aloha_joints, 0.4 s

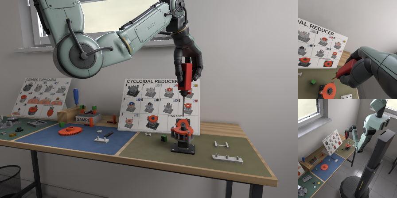R joints 30 9 117 7 -90 -9, 547 -219 1065, 0 1 -100, 95 -32 -1, 36, tips 22 28 149, 28 83 150, 5 83 150, -16 77 145. Torso joints 808. Base. Camera -147 -390 1096, 89 42 -17, 43 -90 -1
[0.522, 0.152, 2.045, 0.118, -1.567, -0.152, 0.31, 0.022, 0.028, 0.149, 0.028, 0.083, 0.150, 0.005, 0.083, 0.150, -0.016, 0.077, 0.145, 0.808, 0.000, 0.000, 0.000]

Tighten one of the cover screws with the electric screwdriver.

[0.574, 0.156, 1.983, 0.132, -1.511, -0.192, 0.18, 0.024, 0.063, 0.137, 0.027, 0.059, 0.143, 0.006, 0.071, 0.146, -0.016, 0.076, 0.145, 0.808, 0.000, 0.000, 0.000]
